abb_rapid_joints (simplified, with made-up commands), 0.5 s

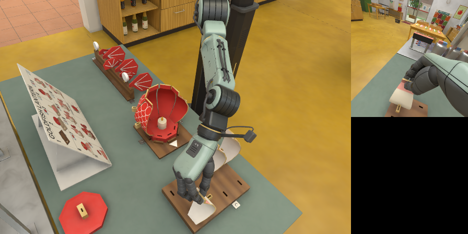R joints -54 44 40 -26 -49 72, 590 618 958, 2 34 -94, 100 0 2, 0, tips 19 46 148, 31 65 150, 8 66 150, -13 49 75. Torso joints 787. Base. Camera 850 794 1584, -44 -52 -73, -80 60 6
MoveAbsJ [-53.7,44.4,39.6,-26.4,-48.7,71.7], v10, fine, tool0;
g_MoveTo 0.3;
Set_thumb [19.2,46.2,148.4];
Set_index [30.7,65.0,150.2];
Set_middle [8.0,66.2,149.6];
Set_ring [-13.2,48.7,75.1];
Set_torso [787.0];
Set_base [0.0,0.0,0.0];

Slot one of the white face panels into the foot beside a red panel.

MoveAbsJ [-53.7,43.4,46.6,-24.3,-54.7,68.8], v60, fine, tool0;
Set_thumb [20.4,57.8,144.4];
Set_index [29.7,58.1,148.2];
Set_middle [7.9,61.1,146.9];
Set_ring [-13.2,49.7,70.0];
Set_base [-0.2,0.0,0.0];
